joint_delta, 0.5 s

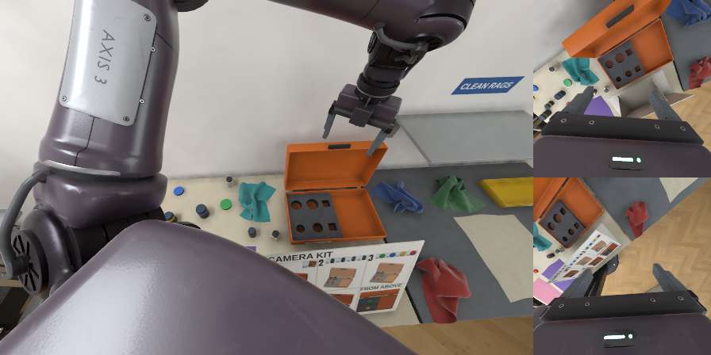R joints 3 145 17 108 -84 58 119, 379 -345 537, 0 0 -100, 0 -100 0, 110. L joints 136 8 -124 85 -69 47 163, 507 37 425, 0 0 -100, 0 -100 0, 102. Torso joints 835. Base. Head 32 54. Camera 117 36 736, 49 31 -81, 52 -85 0

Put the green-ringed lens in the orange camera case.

R500500499500500500499500 L403577530597517357526483 B500500500 E499500
